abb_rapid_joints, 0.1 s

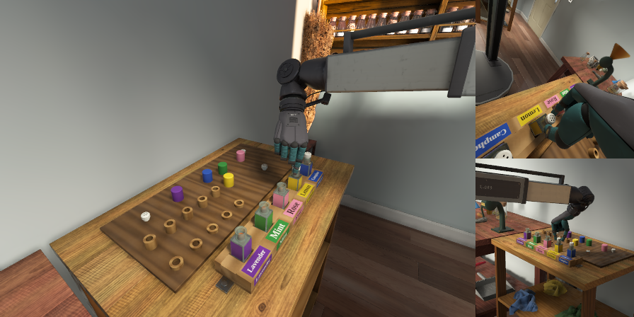R joints 13 82 179 29 -103 -124, 631 -58 94, 0 -3 -100, -37 93 -3, 3, tips 15 31 122, 16 65 123, 7 33 75, -8 30 69, -17 30 60. Torso joints 684. Camera 498 428 367, 47 -75 -46, -85 -52 -2
MoveAbsJ [13.3,82.4,179.4,29.1,-103.2,-123.6], vmax, fine, tool0;
g_MoveTo 3.4;
Set_thumb [15.4,30.8,122.2];
Set_index [15.9,64.9,122.6];
Set_middle [6.7,33.5,75.3];
Set_ring [-8.1,29.9,68.5];
Set_little [-17.2,30.3,60.5];
Set_torso [684.0];

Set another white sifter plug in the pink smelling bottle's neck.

MoveAbsJ [13.8,84.0,179.7,29.9,-103.6,-121.0], vmax, fine, tool0;
g_MoveTo 18.3;
Set_thumb [15.4,19.8,122.2];
Set_index [15.9,75.9,123.6];
Set_middle [6.7,34.5,78.3];
Set_ring [-8.1,29.9,73.5];
Set_little [-17.2,31.3,65.5];
